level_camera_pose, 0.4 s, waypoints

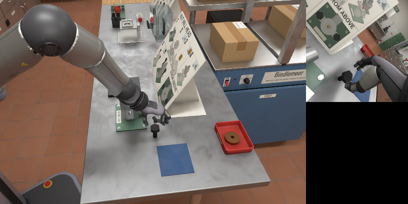R 1 612 557, 0 100 0, 99 0 14, 46, tips 12 10 104, 20 68 105, 5 69 105, -8 34 55. Base. Camera 1491, -1 68 73, 100 1 0
R500653389500600500599500514046t500500500i500500500m500500500r500500500 B500500500

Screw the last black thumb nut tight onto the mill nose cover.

R500660389500600500599500512047m500501500r500499500
